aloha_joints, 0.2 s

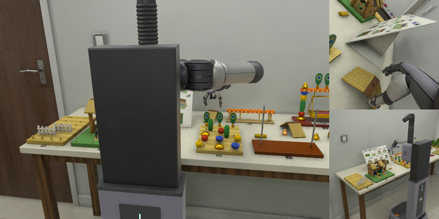R joints 83 50 85 65 -55 -61 -68, 575 -213 863, 0 0 -100, 32 95 0, 67, tips 13 0 105, 20 79 105, 6 80 105, -9 34 55. Torso joints 748. Base. Camera -809 -209 1296, 93 17 -32, 17 -98 -3
[1.451, 0.871, 1.492, 1.133, -0.967, -1.071, -1.189, 0.83, 0.013, 0.000, 0.105, 0.020, 0.079, 0.105, 0.006, 0.080, 0.105, -0.009, 0.034, 0.055, 0.748, 0.000, 0.000, 0.000]

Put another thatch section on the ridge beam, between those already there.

[1.398, 0.849, 1.490, 1.093, -0.943, -1.037, -1.250, 0.83, 0.013, 0.000, 0.105, 0.020, 0.079, 0.105, 0.006, 0.080, 0.105, -0.009, 0.034, 0.055, 0.748, 0.000, 0.000, 0.000]
